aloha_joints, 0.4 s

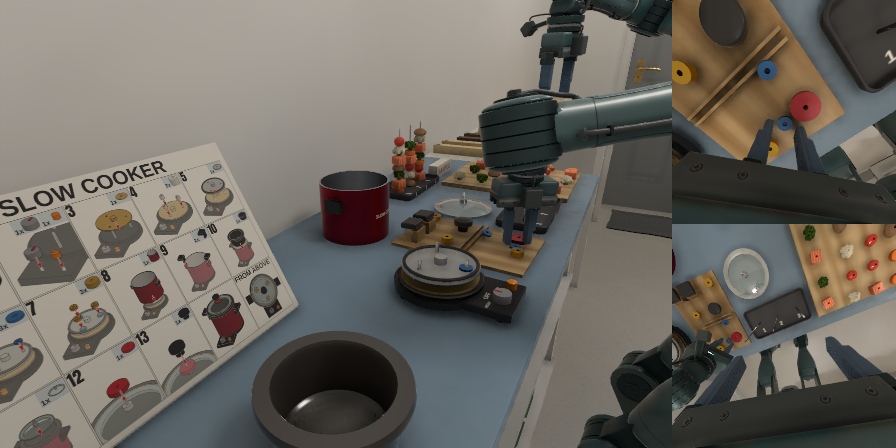R joints 111 27 -86 99 -70 100 -106, 415 -73 286, 0 0 -100, 0 -100 0, 110. L joints 80 45 -97 120 76 -82 32, 368 157 32, 0 2 -100, -70 -71 -1, 29. Torso joints 412. Base. Camera 73 949 399, 66 -64 -38, -71 -70 -4
[1.390, 0.790, -1.701, 2.088, 1.328, -1.429, 0.550, 0.27, 1.929, 0.470, -1.509, 1.726, -1.217, 1.737, -1.846, 1.00, 0.412, 0.000, 0.000, 0.000]

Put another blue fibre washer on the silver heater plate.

[1.367, 0.786, -1.713, 2.079, 1.301, -1.412, 0.552, 0.27, 1.929, 0.470, -1.509, 1.726, -1.217, 1.737, -1.847, 1.00, 0.412, 0.000, 0.000, 0.000]
